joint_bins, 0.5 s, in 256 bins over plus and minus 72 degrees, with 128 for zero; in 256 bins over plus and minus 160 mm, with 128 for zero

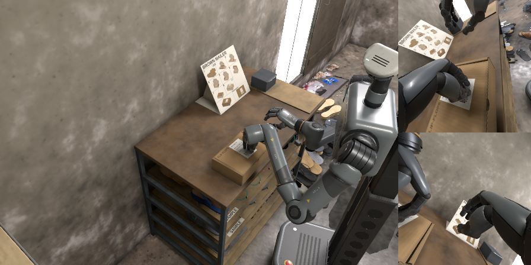R joints -16 31 -53 131 -79 -74 81, 412 -135 172, 72 -26 -64, 61 -19 77, 20, tips 17 28 123, 25 65 125, 6 65 124, -14 65 120. L joints 20 23 -34 120 47 -83 -18, 461 -4 89, 0 0 -100, -28 96 0, 4, tips 17 -36 123, 24 -57 124, 6 -57 124, -14 -58 121. Torso joints 717. Base. Camera 296 1144 1249, 26 -69 -68, -94 -35 0

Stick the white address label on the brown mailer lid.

128 128 128 128 128 128 128 54 128 128 128 128 128 128 128 128 128 128 128 128 133 126 128 121 130 129 127 10 128 128 128 128 128 128 128 128 128 128 128 128 128 128 128 128
